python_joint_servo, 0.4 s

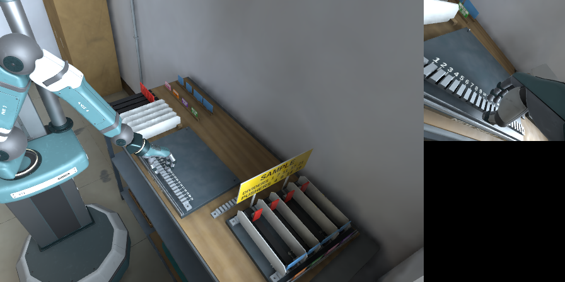R joints -62 20 131 -12 -17, 282 424 60, 19 -1 -98, 25 97 4, 27, tips 14 23 124, 24 62 126, 6 67 125. Torso joints 589. Base. Camera 920 111 948, -53 46 -72, 59 80 7
arm.servo_j([-1.078, 0.357, 2.292, -0.215, -0.295])
arm.gripper.move(0.027)
arm.move_thumb(0.014, 0.023, 0.124)
arm.move_index(0.024, 0.062, 0.126)
arm.move_middle(0.006, 0.067, 0.125)
torso.move(0.589)
base.move(0.000, 0.000, 0.000)

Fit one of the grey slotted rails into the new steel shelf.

arm.servo_j([-1.086, 0.317, 2.302, -0.186, -0.282])
arm.gripper.move(0.026)
arm.move_thumb(0.015, 0.026, 0.124)
arm.move_index(0.024, 0.069, 0.125)
arm.move_middle(0.006, 0.066, 0.125)
